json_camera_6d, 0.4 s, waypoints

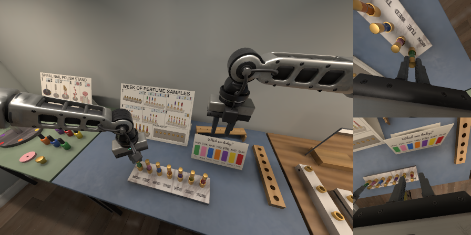R 145 45 392, 0 76 65, 97 15 -18, 32. L -163 171 482, 0 76 65, -93 23 -28, 15. Base. Camera 547, 0 -76 -64
{"right": {"position": [0.145, 0.045, 0.392], "rotation": [0.232, -0.628, 0.743, 0.973, 0.151, -0.176], "gripper": 0.032}, "left": {"position": [-0.163, 0.171, 0.482], "rotation": [0.365, 0.604, -0.708, -0.931, 0.234, -0.281], "gripper": 0.015}, "base": [0.000, 0.000, 0.000]}

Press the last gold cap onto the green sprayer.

{"right": {"position": [0.145, 0.046, 0.392], "rotation": [0.230, -0.627, 0.745, 0.973, 0.146, -0.178], "gripper": 0.032}, "left": {"position": [-0.163, 0.171, 0.482], "rotation": [0.371, 0.597, -0.711, -0.929, 0.238, -0.284], "gripper": 0.032}, "base": [0.000, 0.000, 0.000]}
